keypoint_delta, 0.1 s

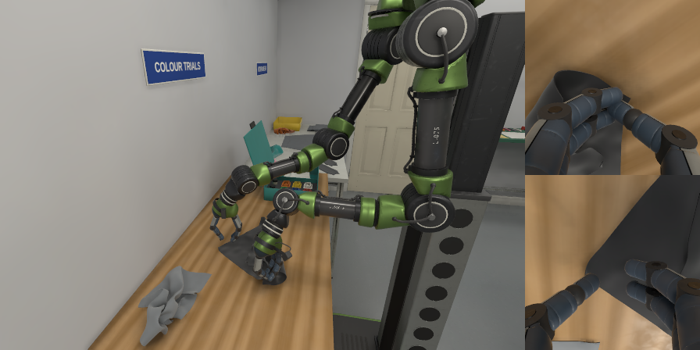R -131 584 827, 0 100 0, 100 0 -2, 23, tips 0 -21 146, 12 20 147, -12 20 147. L 14 592 640, 0 100 0, -79 0 -61, 0, tips 0 4 143, 12 0 145, -12 -3 146. Base. Camera 1494, 0 38 92, 100 0 0

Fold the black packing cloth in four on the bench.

R497510494494500500503500500t500500500i500500500m500500500 L500500500t500484491i500512493m500514492 B500500500
